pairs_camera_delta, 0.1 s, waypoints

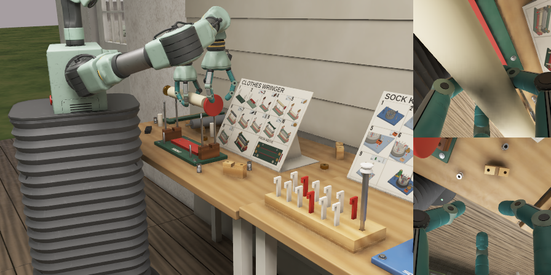R 34 -134 1473, 3 96 28, 53 23 -82, 50, tips 0 -33 146, 29 16 147, -29 17 147. L -77 -133 1752, 3 96 28, 85 -17 50, 11, tips 0 30 145, 5 -3 144, -4 -3 145. Base. Camera 566, -3 -96 -28

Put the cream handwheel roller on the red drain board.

R: position x=+0 y=+1 z=+0 rotation rx=+0.1 ry=-0.1 rz=+0.1 grip=+1 thumb thumb_x=+0 thumb_y=-1 thumb_z=+0 index index_x=+0 index_y=+0 index_z=+0 middle middle_x=-1 middle_y=+0 middle_z=+0 | L: position x=+0 y=+37 z=+12 rotation rx=+0.2 ry=+0.5 rz=+0.0 grip=+21 thumb thumb_x=+0 thumb_y=-32 thumb_z=-16 index index_x=-35 index_y=+20 index_z=-36 middle middle_x=+35 middle_y=+21 middle_z=-38 | base forward=+0 left=+0 turn_left=+0.0
